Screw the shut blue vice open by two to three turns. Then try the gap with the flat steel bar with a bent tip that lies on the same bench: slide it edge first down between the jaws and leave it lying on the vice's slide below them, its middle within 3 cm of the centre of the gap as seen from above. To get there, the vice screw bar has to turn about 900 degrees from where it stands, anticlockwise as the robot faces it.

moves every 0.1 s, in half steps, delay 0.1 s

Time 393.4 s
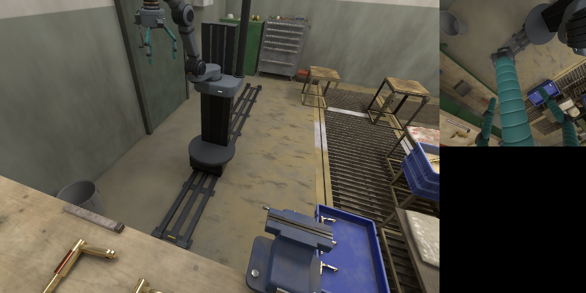C540 R433580500500600500527500596128e459539541

hold
B502500502
B506500508
B512500515
B518500523
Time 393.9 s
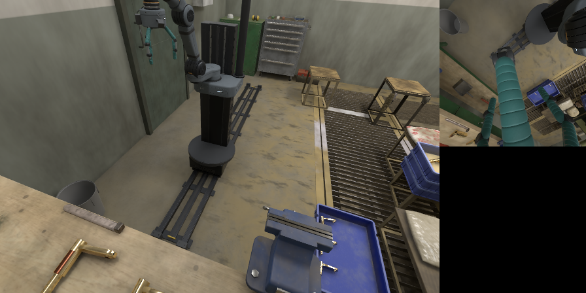C540 R434580497500600500526500597128e460539539

B525499531
B531499538
B536498545
B542495551
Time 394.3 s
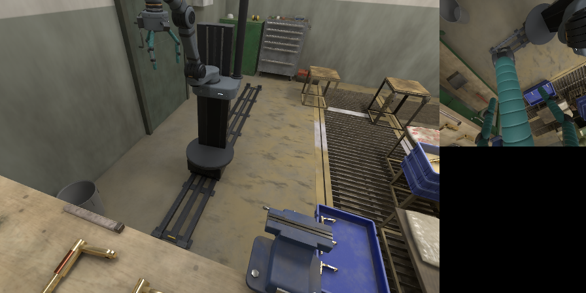C540 R441580480500600500516500599128e462539526

B547494557
B552491562
B555487566
B558484570
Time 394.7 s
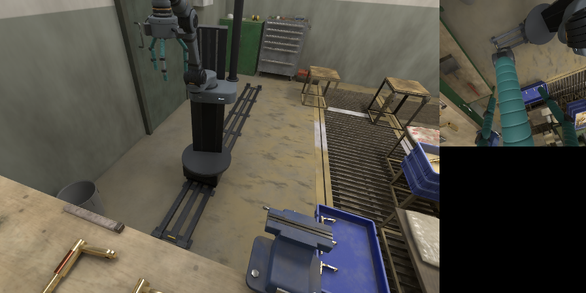C540 R456580452500600500497500600128e468539502

B561480574
B562475578
B561470580
B560467581
